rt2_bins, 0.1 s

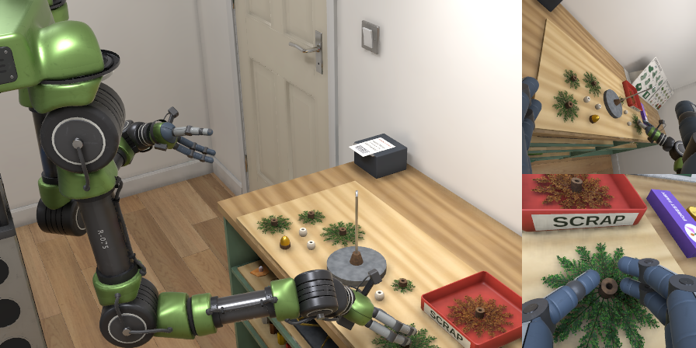R 599 -375 43, 73 -41 -54, -25 -91 34, 18, tips 0 -18 145, 12 17 147, -12 18 146. L 448 288 222, 81 -54 -22, -19 -61 77, 126, tips 0 75 145, 12 -74 147, -12 -74 147. Base. Camera -57 -1266 1005, 34 81 -48, 91 -41 -6

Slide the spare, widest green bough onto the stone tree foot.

0 128 128 127 128 128 128 221 128 131 128 128 125 128 128 125 128 128 128 128 128 128 128 0 128 128 128 128 128 128 128 128 128 128 128 128
